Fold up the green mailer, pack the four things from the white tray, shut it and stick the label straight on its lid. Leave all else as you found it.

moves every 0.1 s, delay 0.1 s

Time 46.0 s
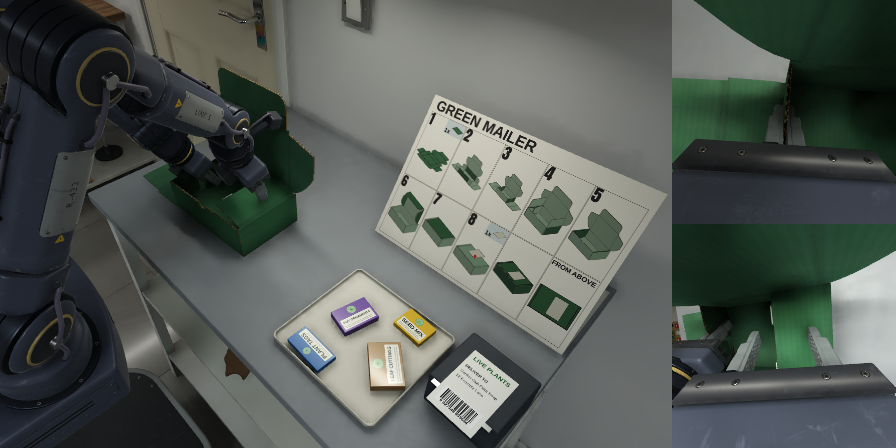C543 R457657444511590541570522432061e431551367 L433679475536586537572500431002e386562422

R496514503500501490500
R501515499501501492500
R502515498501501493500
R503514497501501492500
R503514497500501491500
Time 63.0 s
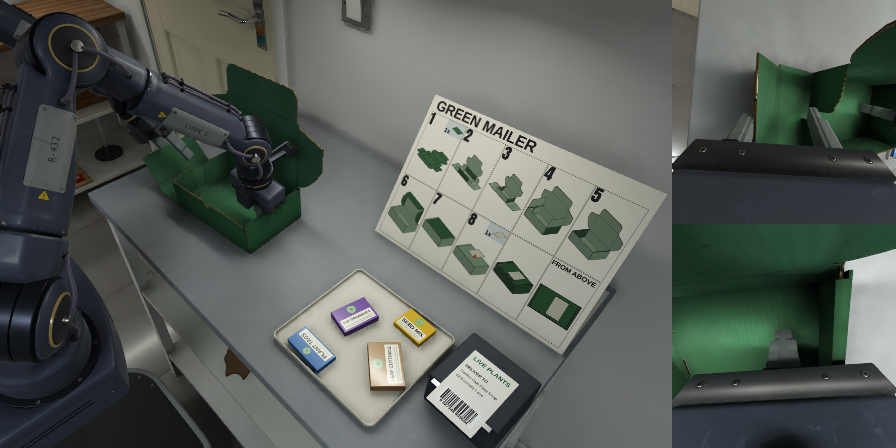C543 R463680443499598519574514434000e411572405 L417667483556583497566453441061e328565472

L520473483
L523473481
L526476478500500501500
L528483476501500502500
L529489476502501503500
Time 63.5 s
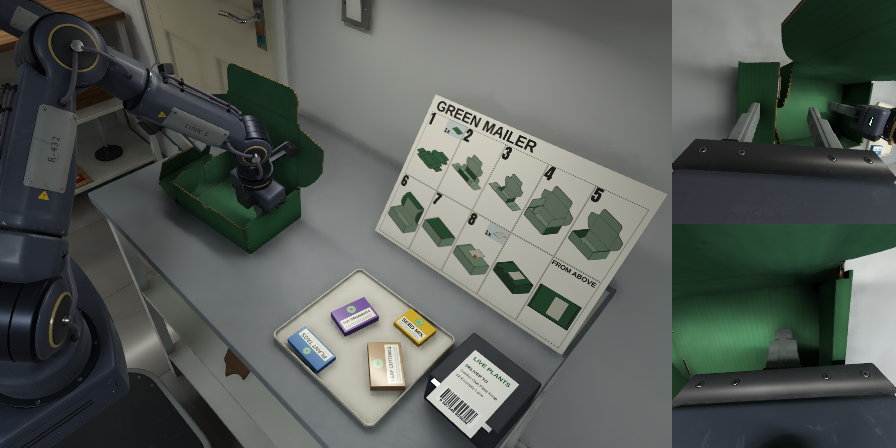C543 R463680443499598519574514434000e411572405 L429654471554584498567455441061e336557463

L526497478504501504500
L524502480505500505500
L522507482506499507500
L520509484508499508500
L517509486510499508500
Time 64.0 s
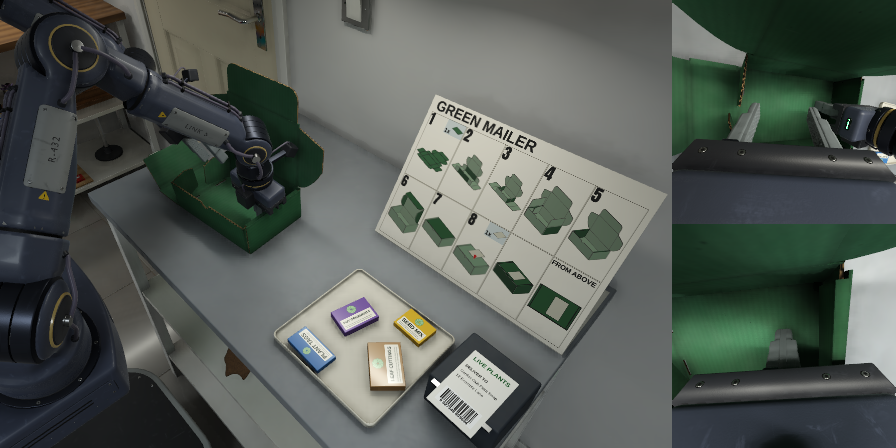C543 R463680443499598519574514434000e411572405 L440656462545589506571468438061e354554452

L514507489512499506500
L507509493511499504500e525497471
L501511499510499502500e520498474
L497513503509498500500e518499473
L497513502509499500500
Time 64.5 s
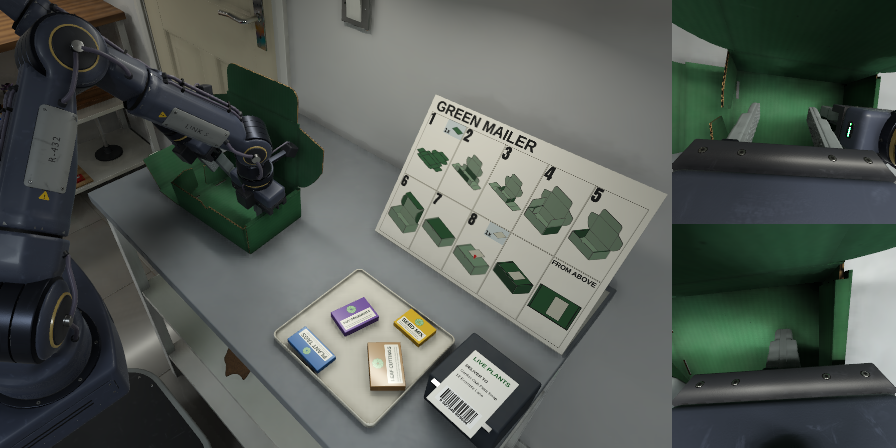C543 R463680443499598519574514434000e411572405 L443662460540588526574485435061e367552437

L497512501509499501500
L497512502509499502500
L497513502510500503500
L498512502509500503500
L499507501506500502500
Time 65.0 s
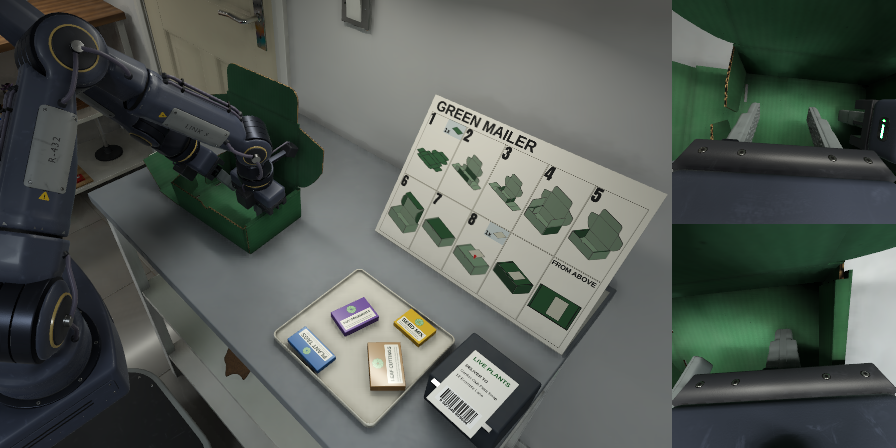C543 R463680443499598520574514434000e411572405 L441668461537584539575498434061e378555418

hold
hold
hold
L498483500493499503460e474488540
L494466500486498507460e452482569
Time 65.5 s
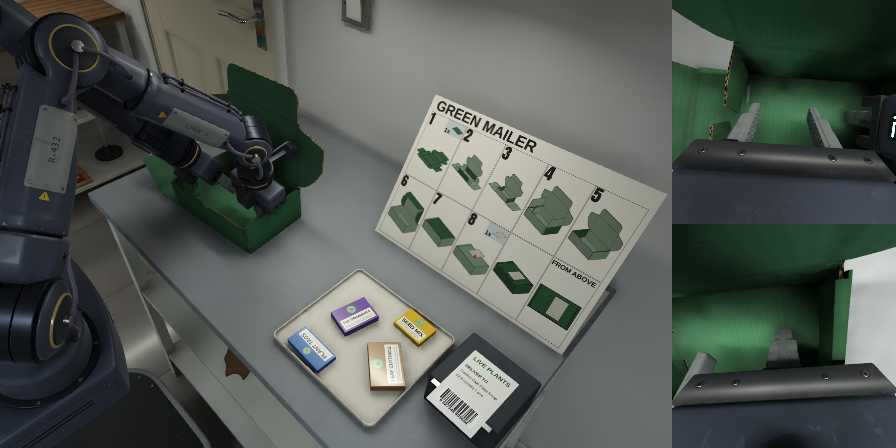C543 R463680443498598520574515434000e411572405 L441667460535586538575499434061e376555421

L480464504482499508460e443485568
L466476505481501508500e449492550
L456486508482502508460e452496537
L452494509484502507467e458499527
L453501509486502506500
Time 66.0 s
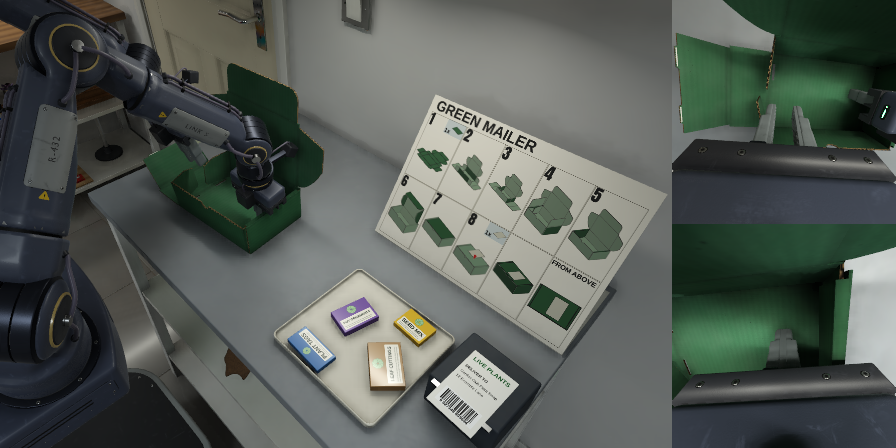C543 R463680443499598520574514434000e411572405 L421655465521598508576489435021e351550446

L457507508487501506500
L473519505491501504500
L490530502
L499536500
L502536499
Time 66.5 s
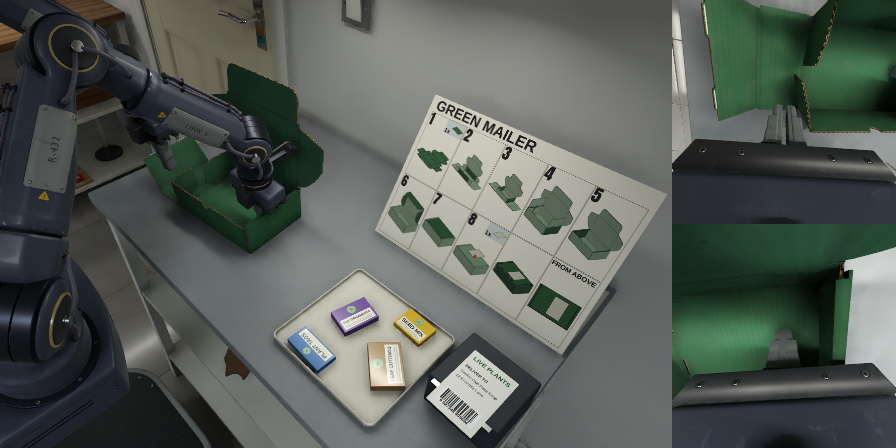C543 R463680443499598519574514434000e411572405 L412666467516599497575486436000e349553454

L512523499
L525507498
L531499493
L529499486
L524499479
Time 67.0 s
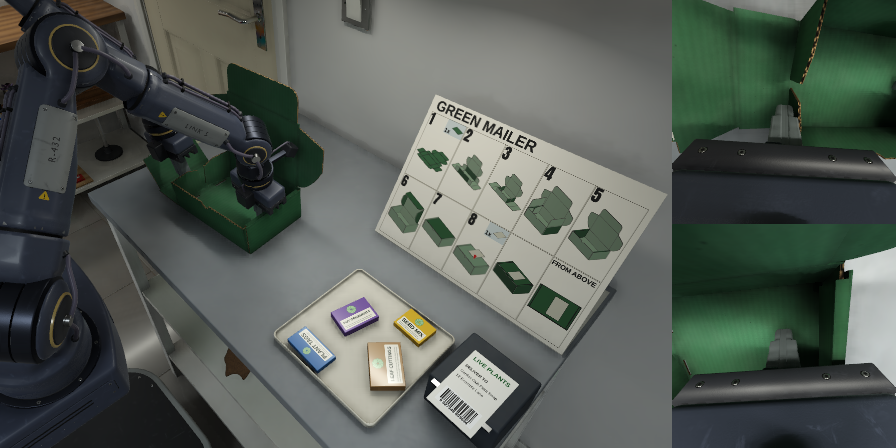C543 R463680443499598519574514434000e411572405 L424672463516599497575486436000e360558455

L518500475
L510501474
L504501476
L501501484
L500500494
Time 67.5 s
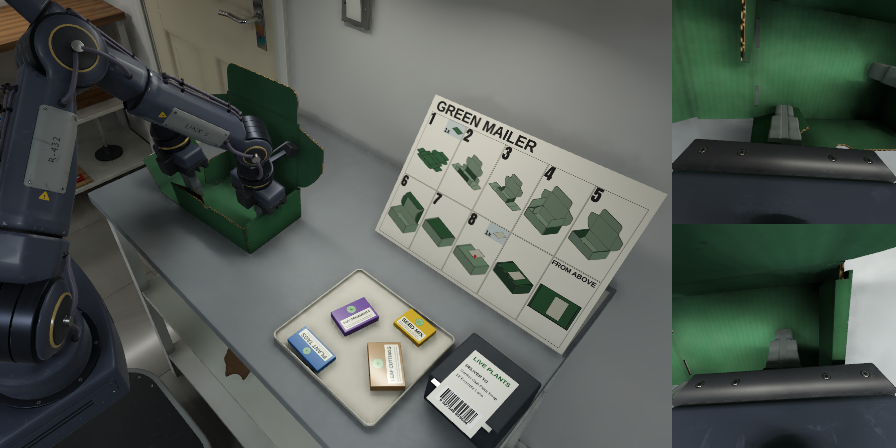C543 R463680443499598520574514434000e411572405 L427673452516599498575486436000e365557449

L498496513
L495490528
L492480530
L492472520
L492466513
